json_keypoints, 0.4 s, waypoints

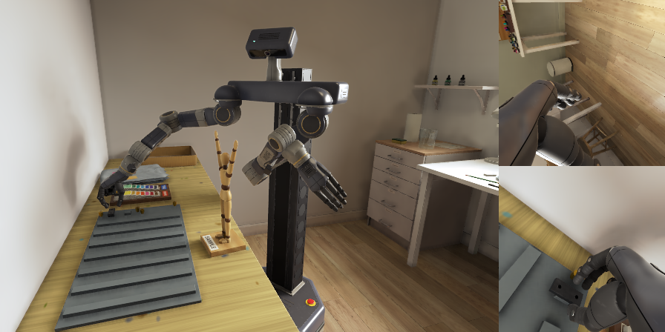R 541 -406 55, 2 -2 -100, 83 -55 3, 28, tips 15 25 125, 24 68 125, 6 68 125, -10 40 65, -21 39 59. L 199 342 185, -70 29 -65, -58 -76 29, 96, tips 15 12 123, 21 -106 124, 4 -106 125, -13 -107 122, -28 -104 102. Base. Camera 1054 718 533, -74 -61 -27, -64 77 1
{"right": {"points": [538.5, -403.8, 175.2, 520.9, -393.1, 54.6, 560.7, -419.3, 55.8], "thumb": [14.5, 25.3, 124.6], "index": [23.8, 67.7, 125.5], "middle": [5.9, 68.2, 125.4], "ring": [-9.7, 39.9, 65.0], "little": [-21.3, 38.8, 58.9]}, "left": {"points": [283.7, 307.0, 263.6, 165.8, 297.6, 202.3, 233.2, 385.7, 168.6], "thumb": [15.0, 12.0, 123.1], "index": [21.1, -105.7, 124.2], "middle": [4.0, -106.2, 125.3], "ring": [-12.5, -106.9, 121.5], "little": [-28.2, -104.4, 102.2]}, "base": [0.0, 0.0, 0.000]}

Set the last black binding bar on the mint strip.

{"right": {"points": [539.3, -403.8, 171.1, 521.9, -393.0, 50.4, 561.8, -419.2, 51.8], "thumb": [14.4, 25.5, 124.6], "index": [23.7, 66.9, 125.6], "middle": [5.9, 67.5, 125.5], "ring": [-9.7, 39.9, 65.8], "little": [-21.4, 38.9, 59.5]}, "left": {"points": [283.3, 306.9, 263.7, 165.3, 297.5, 202.4, 232.8, 385.7, 168.8]}, "base": [0.1, 0.1, 0.000]}
